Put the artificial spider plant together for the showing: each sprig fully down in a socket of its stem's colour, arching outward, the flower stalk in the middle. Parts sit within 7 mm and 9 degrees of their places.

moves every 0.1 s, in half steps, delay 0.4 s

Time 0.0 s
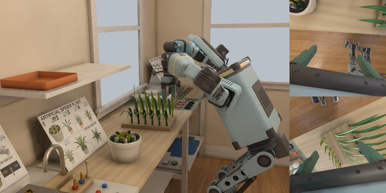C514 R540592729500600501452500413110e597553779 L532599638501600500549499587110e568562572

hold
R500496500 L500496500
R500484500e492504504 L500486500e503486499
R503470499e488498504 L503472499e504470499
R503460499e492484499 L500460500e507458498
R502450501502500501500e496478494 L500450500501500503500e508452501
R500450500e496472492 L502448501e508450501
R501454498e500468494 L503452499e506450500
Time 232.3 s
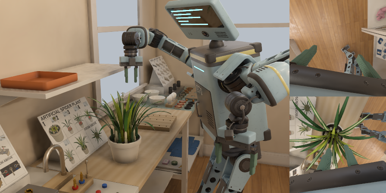C514 R481572619499600494597502522034e512520694 L573616476500600500428500569110e637520484

R559500566501500498540
R545500551501500498540
R529502532501500498527
R515500516
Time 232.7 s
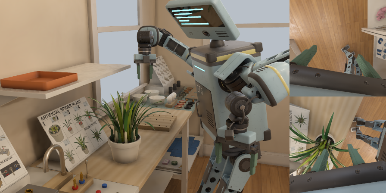C514 R501572641499600493597503522061e524520716 L573616476500600500428500569110e637520484

hold
R500500500
hold
hold
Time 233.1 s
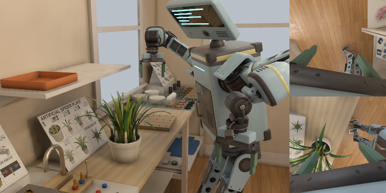C514 R509572651499600493597502522110e532523728 L573616476500600499428500569110e637520484

hold
hold
hold
hold
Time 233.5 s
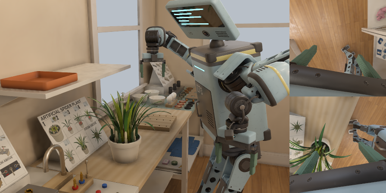C514 R510572651499600494597502522110e532524728 L573616476500600499428501569110e637520484

hold
hold
hold
hold
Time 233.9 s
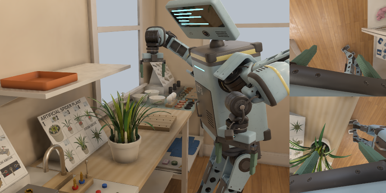C514 R510572651500600494597502522110e532524728 L573616476500600499428501569110e637520484

hold
hold
hold
hold
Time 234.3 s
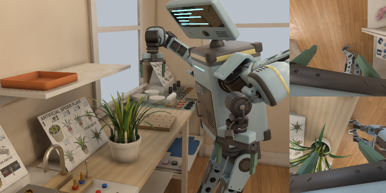C514 R510572651500600494597502522110e532524728 L573616476500600499428501569110e637520484

done
